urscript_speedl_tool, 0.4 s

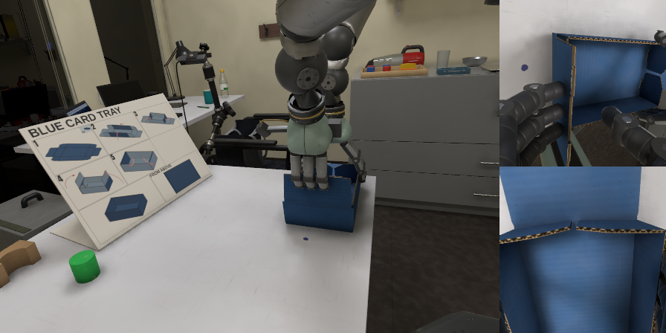R 188 332 741, 2 100 1, 93 -2 -37, 126, tips 0 -86 139, 23 74 146, 0 74 146, -23 74 146. L 109 251 566, 16 90 40, 34 -43 84, 35, tips 0 27 145, 23 -25 147, 0 -26 146, -23 -25 147. Base. Camera 1127, -3 37 93, 100 9 0

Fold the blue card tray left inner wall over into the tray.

speedl(in_tool([-0.001, 0.000, 0.000, 0.00, 0.00, 0.00]), a=5) # right
rq_move(0) # right
set_thumb([0.000, 0.000, 0.000]) # right
set_index([0.000, 0.000, 0.000]) # right
set_middle([0.000, -0.003, 0.002]) # right
set_ring([0.000, 0.000, 0.000]) # right
speedl(in_tool([0.037, -0.203, -0.066, 0.00, 0.00, 0.00]), a=5) # left
rq_move(183) # left
set_thumb([0.000, 0.000, 0.000]) # left
set_index([0.000, -0.005, 0.000]) # left
set_middle([0.000, -0.001, 0.003]) # left
set_ring([0.000, -0.003, 0.000]) # left
set_base([0.000, 0.000, 0.000])
